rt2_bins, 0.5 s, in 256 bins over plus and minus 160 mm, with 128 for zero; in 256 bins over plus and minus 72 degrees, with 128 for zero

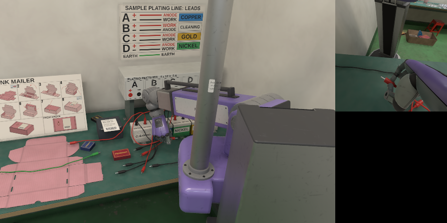R 427 238 91, 30 -41 -86, -95 -3 -32, 0, tips 18 37 105, 19 56 103, 7 32 71, -8 29 64, -17 31 56. Base. Camera -673 276 819, 88 -1 -47, 2 -100 5

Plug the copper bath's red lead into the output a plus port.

0 143 147 154 147 89 80 255 128 128 128 128 128 128 128 128 128 128 128 128 128 128 128 128 128 128
